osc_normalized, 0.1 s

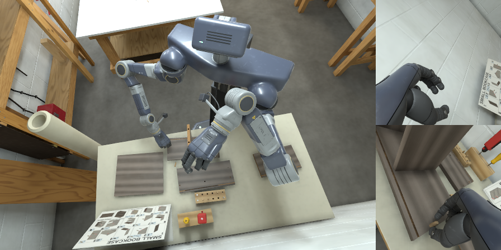R 328 -193 822, 0 1 -100, 36 93 1, 7, tips 15 31 125, 15 63 126, 7 44 69, -10 41 62, -21 39 56. L 462 115 1424, 51 0 -86, -83 28 -49, 30, tips 15 -25 124, 24 -69 125, 6 -69 125, -10 -40 66, -22 -39 59. Base. Camera 560 205 2031, -31 -26 -91, -49 87 -8

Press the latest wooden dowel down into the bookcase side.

[0.000, 0.000, 0.000, 0.000, 0.000, 0.000, 0.86, 0.000, 0.000, 0.000, 0.000, 0.000, 0.000, 0.000, 0.000, 0.000, 0.000, 0.000, 0.000, 0.003, -0.007, 0.005, 0.000, 0.000, 0.000, 0.000, 0.000, 0.000, 0.37, 0.000, 0.000, 0.000, 0.000, 0.000, 0.000, 0.000, 0.000, 0.000, 0.000, 0.000, 0.000, 0.000, 0.000, 0.000, 0.000, 0.000, 0.000]
